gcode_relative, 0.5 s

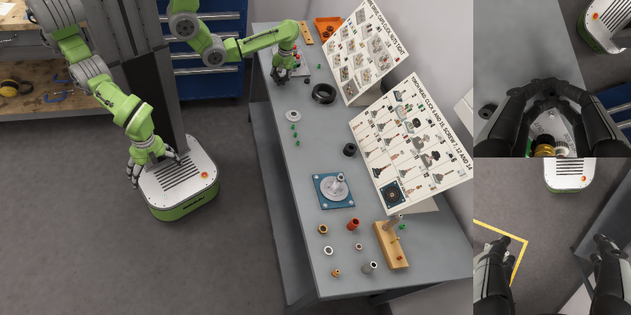R 430 -160 974, 0 0 -100, 0 100 0, 126, tips 18 -74 147, 18 74 147, -18 74 147, -18 -74 147. L 200 535 820, 0 0 -100, -79 -62 0, 0, tips 19 2 146, 18 -4 145, -18 -3 146, -18 3 146. Base. Camera 950 -231 1761, -45 32 -83, 56 83 2

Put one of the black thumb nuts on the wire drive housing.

T2 G91 G1 X-5.4 Y4.9 Z56.9 A0.1 B0.1 C6.8 S0.4
T2 M100 (thumb) -0.6 0.9 0.5
T2 M100 (index) 0.0 -2.6 1.1
T2 M100 (middle) 0.0 -2.1 1.3
T2 M100 (ring) 0.0 1.6 1.0
